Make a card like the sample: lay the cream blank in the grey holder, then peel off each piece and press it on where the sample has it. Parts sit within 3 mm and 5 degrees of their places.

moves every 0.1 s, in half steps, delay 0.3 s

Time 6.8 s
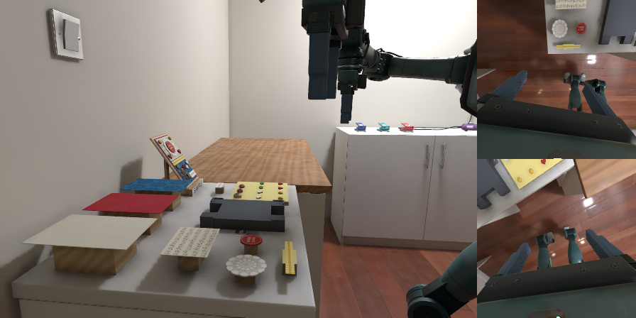C511 R578516468500600500537500593110e622474527 L532499361500600500538500592110e591442315

hold
B505501505
B516505517
B531509533
B544514547
B552517556
B553517557
B549516553
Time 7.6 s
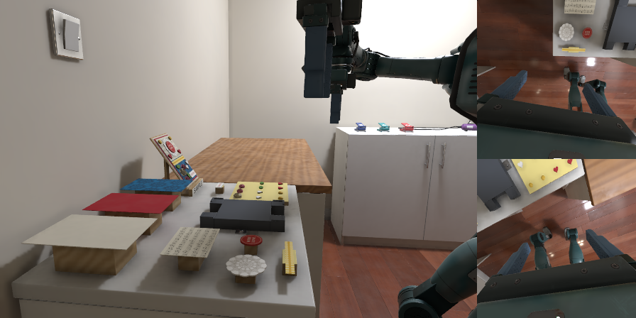C511 R565515463499600500531500595110e610474526 L527499354500600500532500595110e589442312

B539513543
B526508529
B511503512
hold
hold
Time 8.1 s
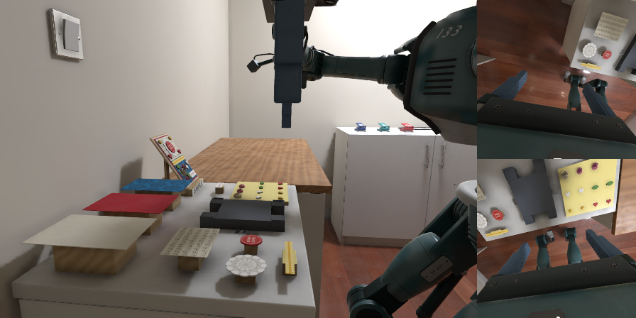C511 R531516444500600500512500599110e562474513 L514500329501600500514500599110e583442299

hold
hold
hold
hold
E498501
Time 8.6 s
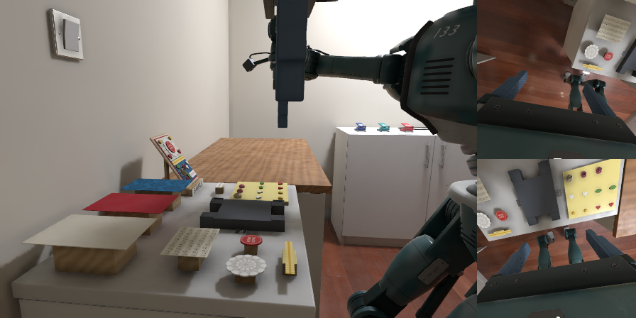C511 R530516443500600500512500599110e558474512 L514500328500600500513500599110e583442298

E484506
E462515
E445521
E448520
hold
hold
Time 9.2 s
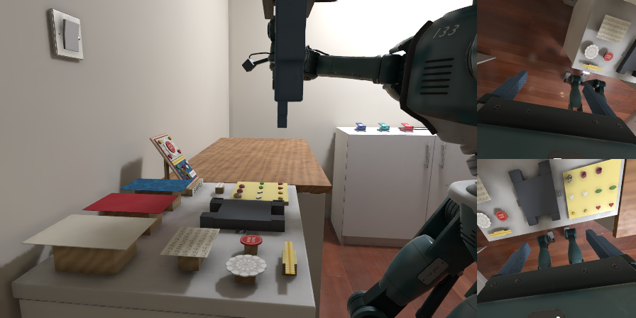C511 R530516443500600500511500599110e558474512 L514499328500600500513500599110e583442298

hold
hold
hold
hold
hold
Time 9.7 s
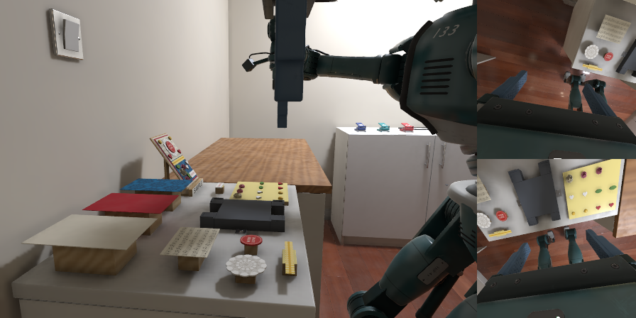C511 R530516443500600500511500599110e558474512 L514499328500600500513500599110e583442298

hold
L501500496500498500500
L505500489500496500500
L508500483500494500500
L509502477502492502500
L512502470502490502500e524508485
L516506466502486502500e526510484
L519508463504484501500e530516482
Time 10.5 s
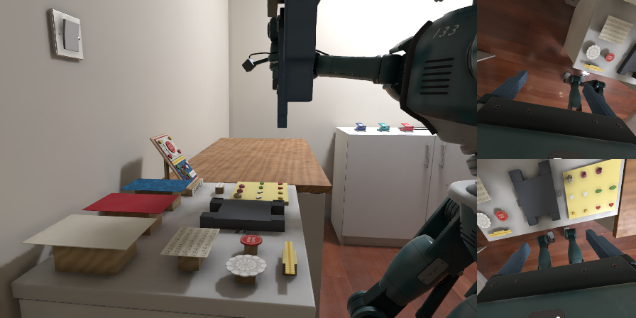C511 R530516443500600500511500599110e558474512 L515499325500600500509500600110e584443297

L521512461506484499500e531524478
L523516461506484499500e533530475
L525522464506482499500e531534476
L526526470508482499500e531540476
L525532476510484499500e527548476
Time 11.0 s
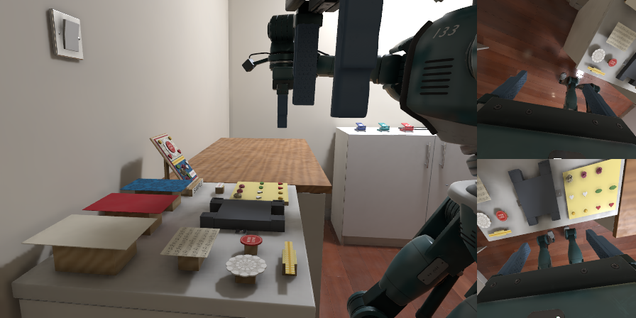C511 R530516443500600500511500599110e558474512 L520502316499600504496496600110e592447292

L522538485512486496500e521550479
L520542495511488494500e514554482
L515544506513492494500e506556485
L510546517514494496500e500560488
L506544527512496496500e491562491
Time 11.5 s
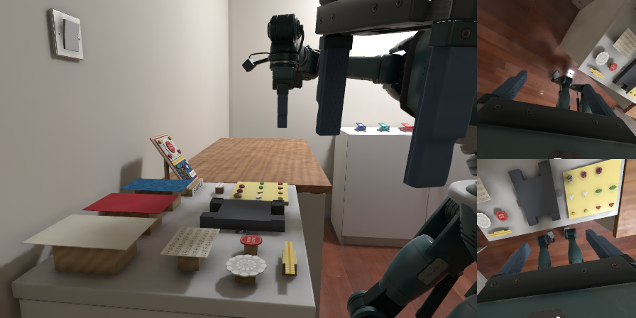C511 R530516443500600500511500599110e558474512 L526510309499599513481487597110e600459285

L499542540511500494500e481562495
L495540549509504495500e471558498
L492536558508508497500e466556505
Re502500500 L488528562506510497500e459550508
Re502500500 L485520567504512497500e451538513
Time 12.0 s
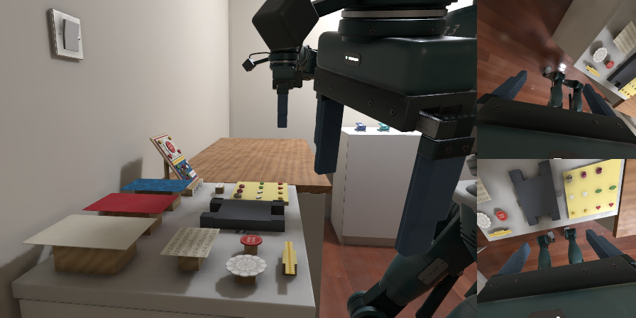C511 R530516443500600500511500599110e558474512 L528522316503597525477476594110e599475282

L481512571500514500500e448528515
L483506569496514501500e444524520
L485502567494516501500e442510522
L485498565494516503500e445502524
L486492558491516505500e449494523
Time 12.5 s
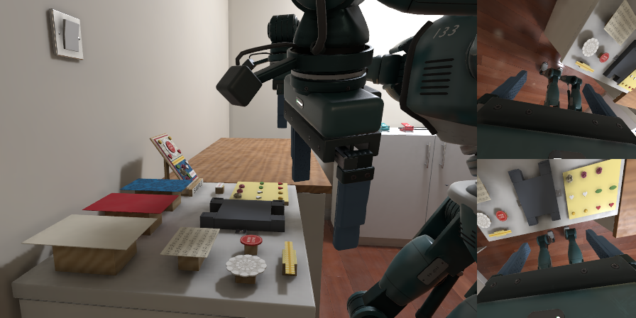C511 R530516443500600500511500599110e558474512 L524528333507596527486474596110e587487285

L489490552489516506500e451492525
L488488546487514506500e451486527
L490488542487512506500e461480522
L490486534487512506500e465476521
L492486527487510506500e468478520
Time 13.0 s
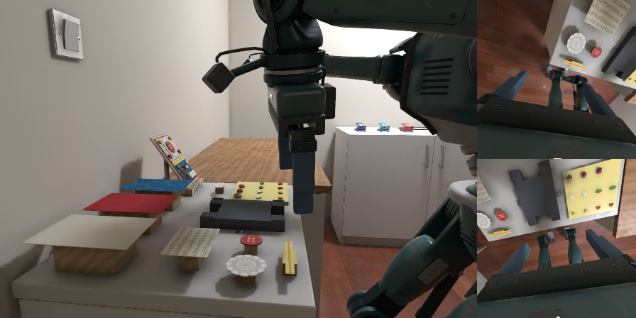C511 R530516443500600500511500599110e557474512 L520526349508598517501483598110e573488291

L493486523489508508500e472480518
L495488519491506507500e480482517
L496490515491506505500e484482514
Re500500500 L497492510492504503500e487484512
L497494506494502503500e493486507
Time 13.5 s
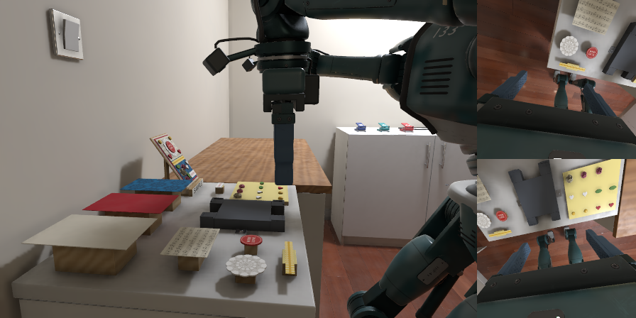C511 R530516443500600500511500599110e557474512 L518523357503600505511495599110e563482297

L499496504e495496505
Le496502503
hold
hold
hold
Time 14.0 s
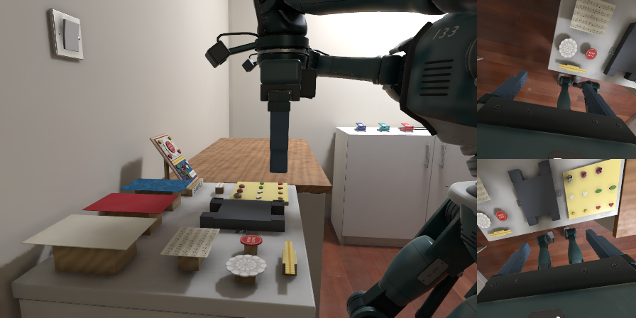C511 R530515443500600500511500599110e558474512 L517521359500600500514500599110e560479300

R494514519 L488506504495512507500
R486530542 L473516510490526515500
R477550570 L458528518483540523500
R471562587500500500460 L448534521478548529460
R471570595500498500460 L442536522476554532460
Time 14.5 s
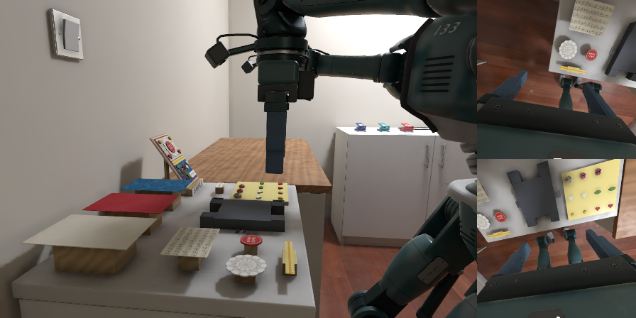C511 R529518445500600500511500599110e558474513 L516522359497600497519503598110e560479300

R471570595500498500460 L441536524476556534460
R469568595500500500460 L441534524476554534460
R469568595500500500460 L441534526476554534460
R470566593500500502460 L441534528476556533460e490510514
R473560584502500502460 L443534528476556532460
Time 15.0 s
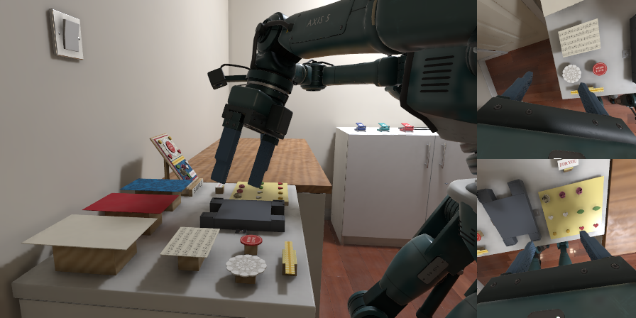C511 R521535468500600499511501599083e568483526 L501532365466593486556532576085e554482306

R480540563502500500460 L443532528478554533463
R487522540 L444532530478554533500
R493508521500500502500 L444532532476554534500
R497504508 L444534532478554531500
L439540528481546527500
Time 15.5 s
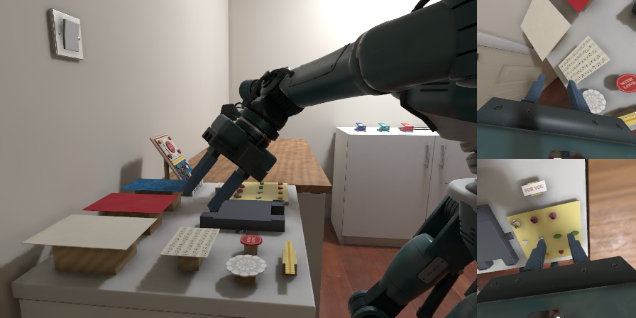C511 R514549489500600500511500599038e575488532 L486541372435575492570564532040e551486309

R500500500 L435540523485536520500
L444532518491520511500e483512524
L461522507
L478510503
L490506501
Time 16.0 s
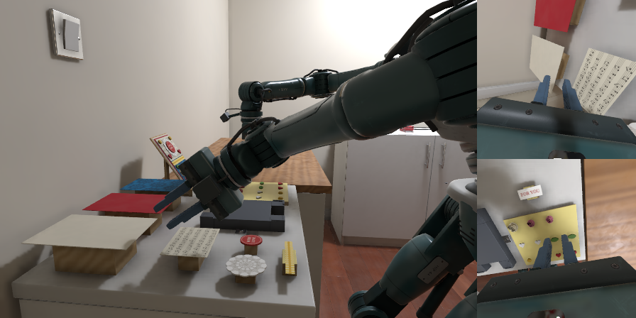C511 R513550491500600500510500599021e576489533 L469550380420559510558581492025e549492313

hold
hold
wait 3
L488510498
L475520495502500500500
L473522496
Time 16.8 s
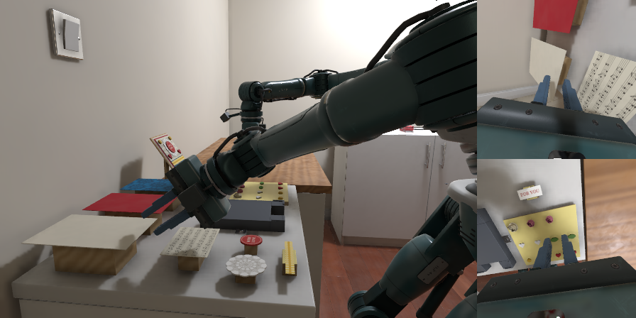C511 R513550491500600500511500599021e576489533 L465553380419558511557582492025e547493316

L478516499
L486510500
L494506499500500500474
hold
hold
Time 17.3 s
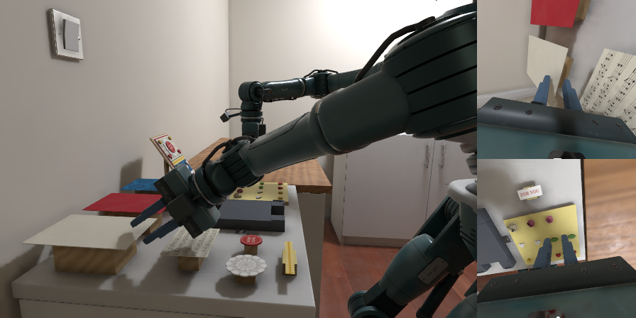C511 R513550491500600500511500599021e576489533 L460557380419558512557582492025e545495318

hold
hold
hold
L500502500500500502500
L504484499504500516500
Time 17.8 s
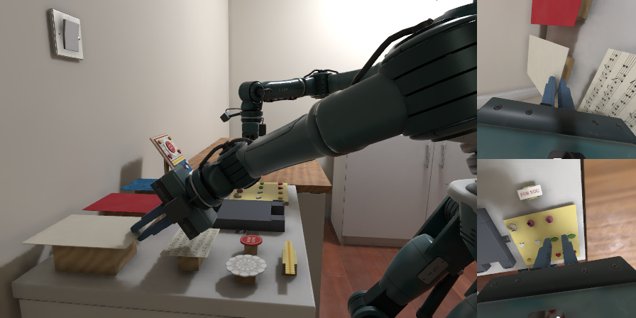C511 R513550491499600500510500599021e576489533 L459557380419557512557582492007e545496319

L510464501507500533500
L527448506507500550500
L545440522508500555500e524538485
L573458549507500537500
L592480570504500518500
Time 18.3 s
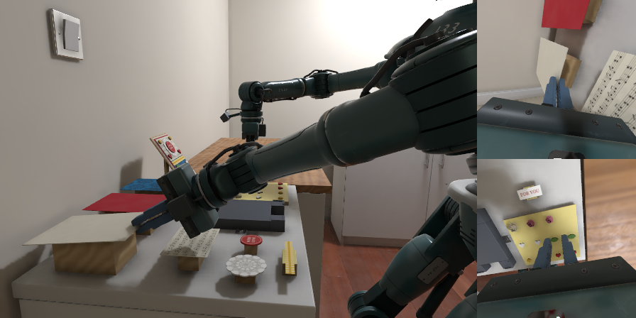C511 R513550491500600500511500599021e576489533 L459552380411544513544590495003e548499316

L602498581
L604504583e488536544
L604506583e487540554
L604506581e489546564
L602512579e494550572
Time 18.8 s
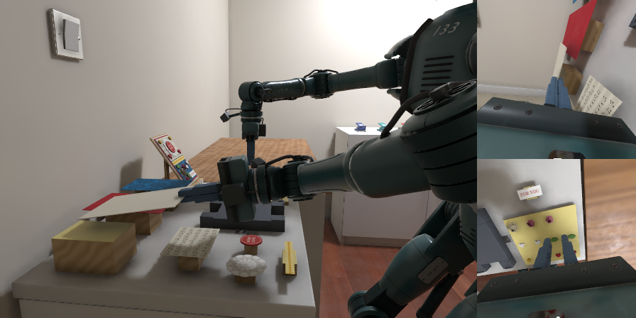C511 R513550491500600500511500599021e576489533 L479544393403518514517598498000e551509318

L597516574502500502500e500552577
L588524565503500506500e508552574
L579532558501500506500
L572540551501500508500
L567542545501500508500
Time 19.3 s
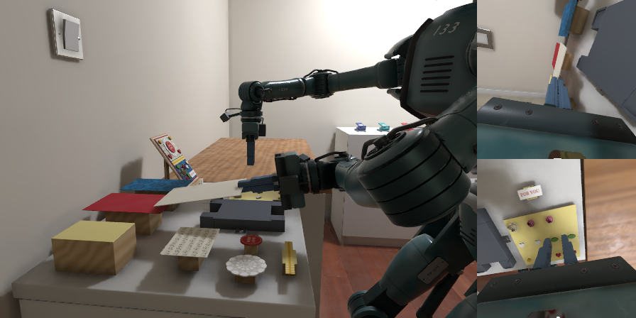C511 R513550491500600500511500599021e576489533 L506546415402517514517599498000e548521335

L553534535501500508500e532544544
L535524523e533538524
L518514514500500502500e523524509
L509506505
L502502502
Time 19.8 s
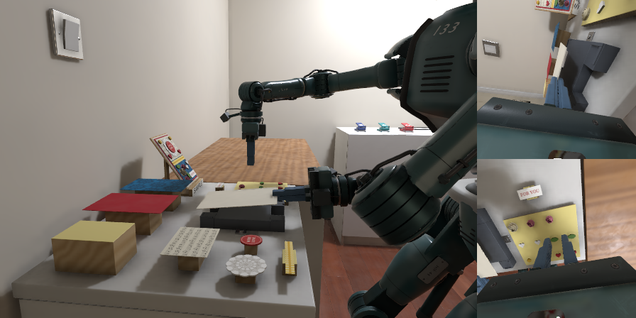C511 R513550491500600500511500599021e576489533 L524556428401510514510599499000e555534351

hold
hold
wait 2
L500514500505500503500
L502526502507502507500
L502526502505502507500
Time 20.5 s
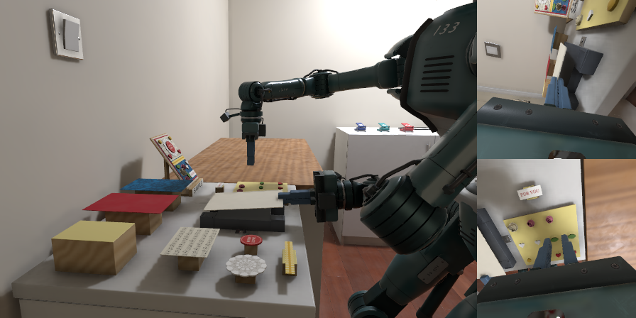C511 R513550491500600500511500599021e576489533 L527558430401509514509600499000e558538353

L500516502503500504500
L498510500500500502500
L496506501500500502500
L498506500501500504500
L500508500501500506500
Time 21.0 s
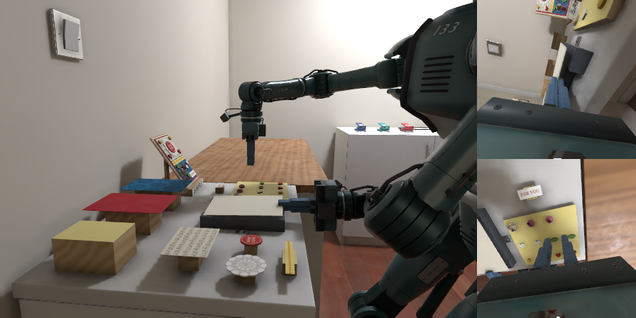C511 R513550491500600500511500599021e576489533 L527563430401505514505600503000e560540353

L500506498
L499504496498500502500
L499504496496500501500
L500504498494500501513
hold
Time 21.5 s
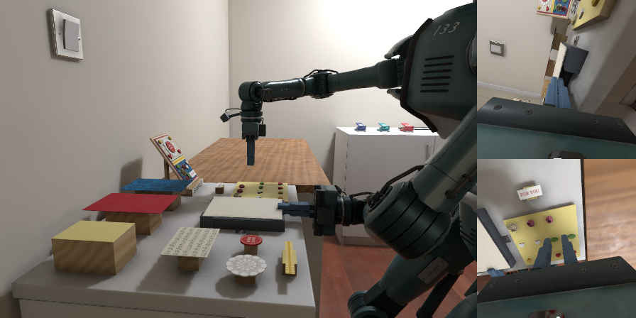C511 R513550491500600500511500599021e576489533 L526564430401501514502600503000e560540354

L500500500498500500500
hold
hold
hold
L522500497
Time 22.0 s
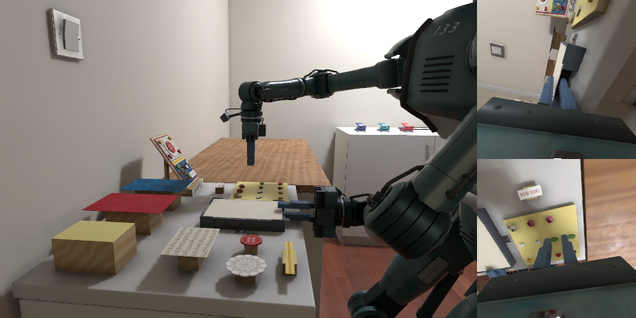C511 R513550491500600500511500599021e576489533 L526565429401501515501600500013e560540354

L539492493499500496500e528522486
L533462487498500482500e532520465
L505430481496498468513e507500461
L465426479495498462500
L430442477495500464500
L402466475496500474500
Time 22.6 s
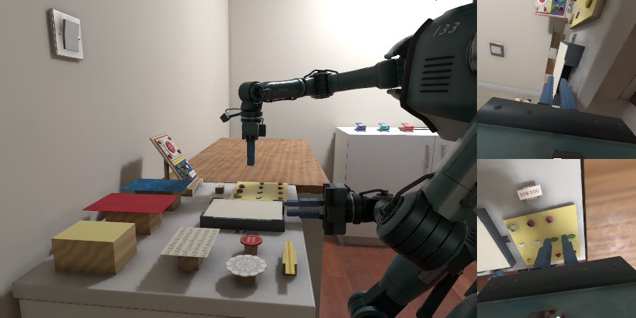C511 R513550491500600500510500599021e576489533 L532562428401507514507600499013e565543350

L384488475498500482500e463454463
L376498477498500484500e465452466
L374498477498500484500e468454474
L378500476498500486500e469456482
L380502476498500486500
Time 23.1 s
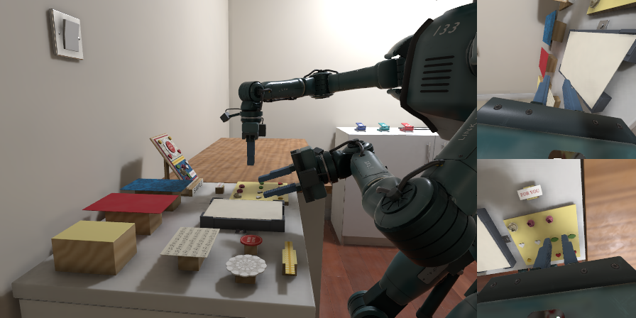C511 R513550491500600500511500599021e576489533 L513549422407534513534594496026e557534340

L391510485499500490500
L408520492499500494500
L436524501499502496500
L458522504
L478514503
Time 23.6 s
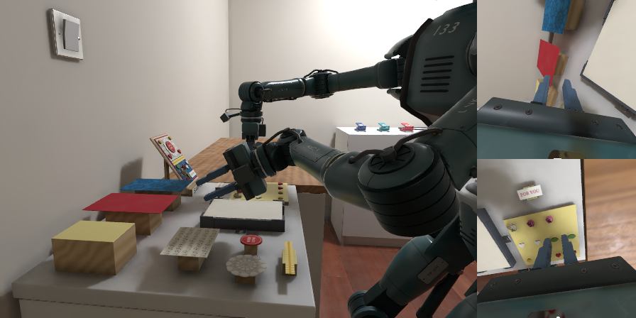C511 R513550491500600500511500599021e576489533 L480549416412546512545589495026e549524337

L492508503
L498502502
hold
hold
hold
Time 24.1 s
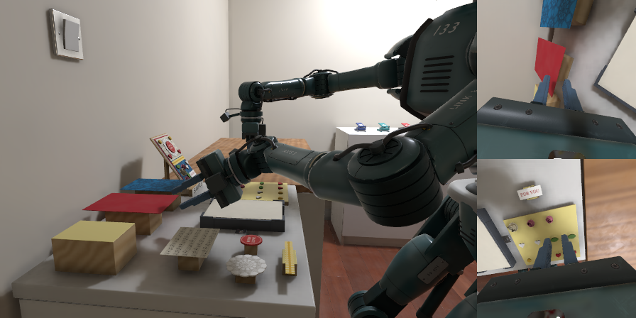C511 R513550491500600500511500599021e576489533 L470553416413547513547588494026e547523340

hold
L486508502
L470516504
L469516506
L475512505
L484506502
L492504501498500498474
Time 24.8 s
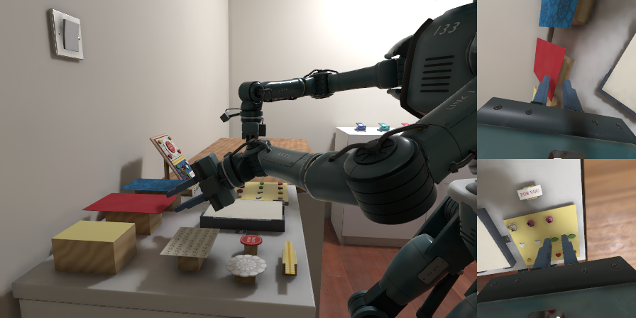C511 R513550491500600500511500599021e576489533 L466556416413547513547588494026e547523342

hold
L500500500500500500500
hold
hold
hold
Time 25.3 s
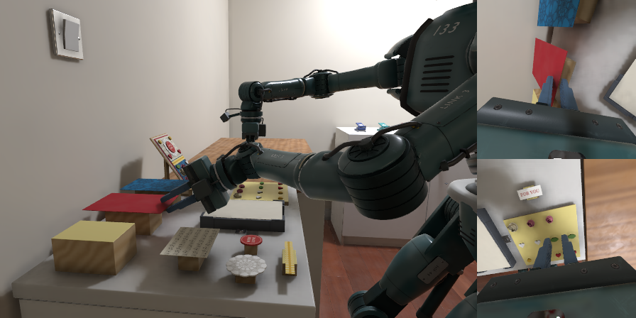C511 R513550491500600500511500599021e576489533 L463557417413548512547588493011e546522345

L502502500500500500500
L506478499502500514500
L516452500504498530500
L547444504505498538500e517516477
L580448511505500536500e521520477
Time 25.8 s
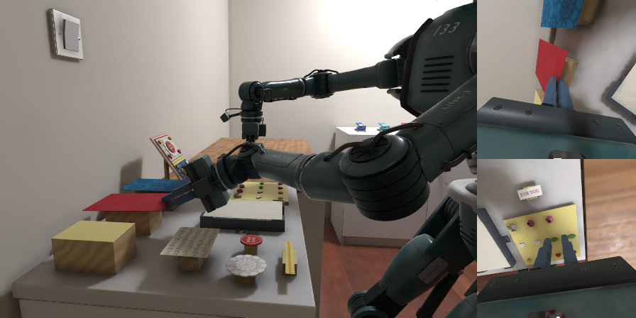C511 R513550491500600500511500599021e576489533 L463555417411544513543590494004e546523345

L606470520505500522500e526528486
R497498496 L620492524e528534498
R489492481 L627506527500500502500e529538508
R476488461 L629510527e530540516
R458502429500502500500 L620516524500500502500e533540522
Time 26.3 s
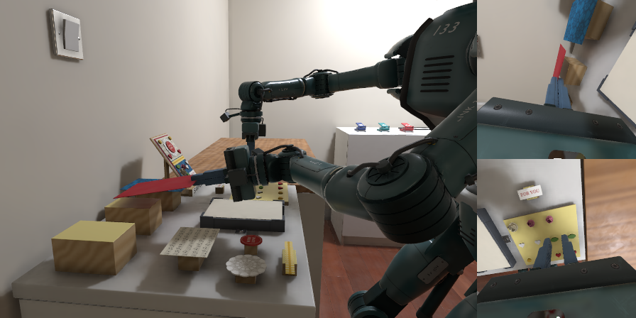C511 R513550491500600500511500599021e576489533 L481544420403518513518598498000e551528340

R443520405500502500486 L610526523501500504500e536540525
R437532395500502500500 L595538519501500506500e538538525
R442530401500502500500 L583540517501500506500e537534521
R458524425 L564536511503500504500e530526516
R474518455 L541526506501500504500
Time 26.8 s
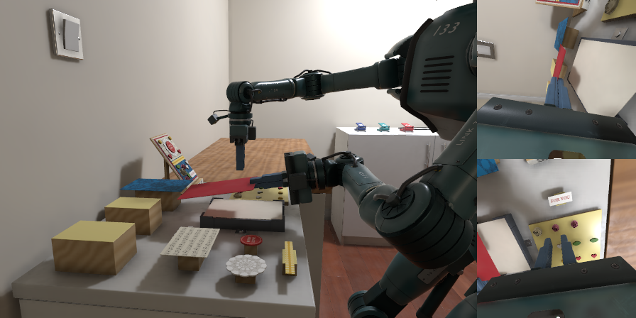C511 R503551474500600500511500599014e565490522 L513549427402516514516599498000e560538344

R485510480 L521516505
R493504491 L508506503
L502502502
hold
L500500500
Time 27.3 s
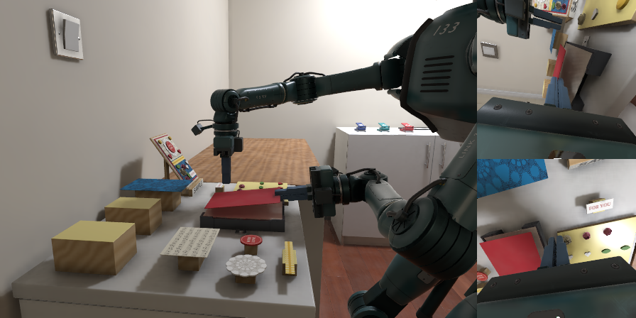C511 R495556460500600500512500599004e555493505 L525556429402513514513599498000e566544348

hold
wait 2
R496506470 L500516500500500502500
R490512439500502500500 L500532502501500504500
R485518407 L500528502
R484520395 L500514500500502502500
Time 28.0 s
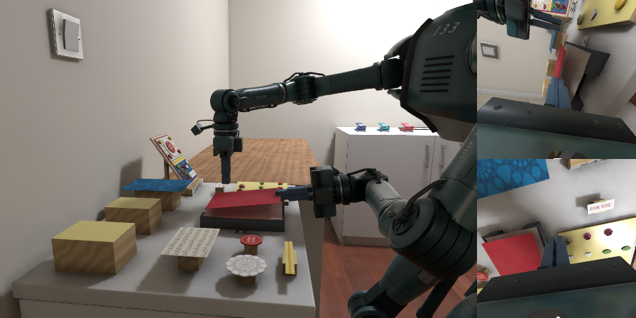C511 R495556459500600500512500599004e555493505 L525556430402513514513599498000e567544348

R486518411
R490512441 L500500500500500500500
R494512473
R499514490
R500514500
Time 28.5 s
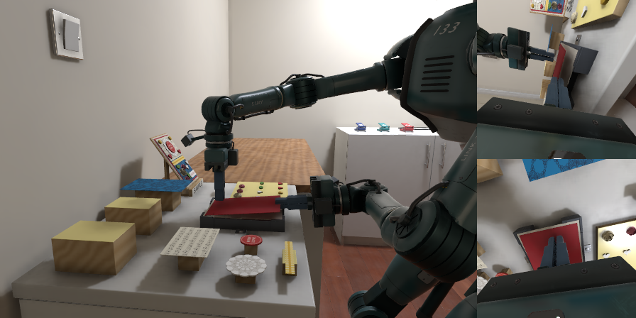C511 R492561436500600500513500599004e549496486 L525561430402511515510599498000e568545348

R500510500
hold
L500500500500500500510
L500500500500500500509
hold
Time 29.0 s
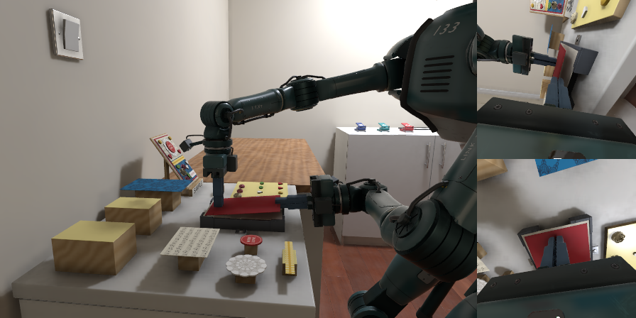C511 R491563434500600500513500599004e549497482 L525561430402511515511599498000e568545349

hold
L502500500
L508500499
L518498496
L524498495
L524498495
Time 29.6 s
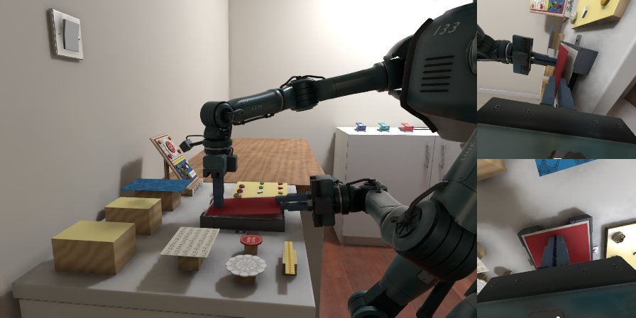C511 R491563434500600500513500599004e549497482 L525561430402511514511599498008e568545349

R500506500 L516498498
R500508500
hold
R500506500502500500500
hold
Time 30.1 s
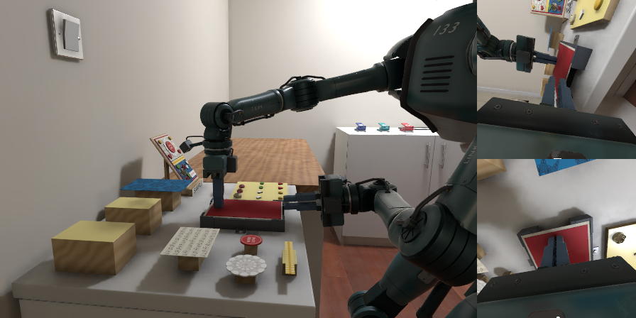C511 R491564434500600500513500599004e549497481 L530560429402511515511599498008e570546348

hold
hold
R500498500
R503490504 L500498500
R507478519 L508482503499500492500
R515468538 L513462506498500484500e491496509
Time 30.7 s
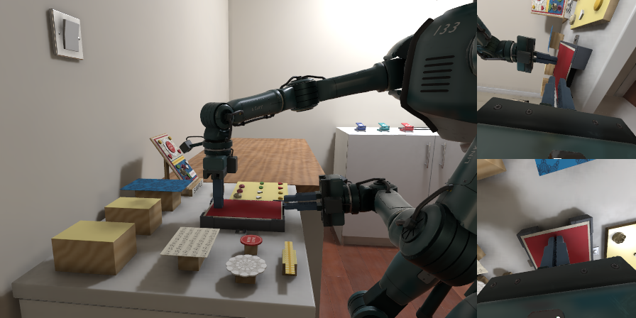C511 R491564434500600500513500599003e549497481 L530560429402511515511599498008e570546348

R528466571 L487448520497498476500e477490523
R538470600 L448446533496498472518e467482537
R544474613 L413464544496500474500e459474542
R546472615 L393486547497500480500e457470542
R546472613 L383498548498500484500e460468544
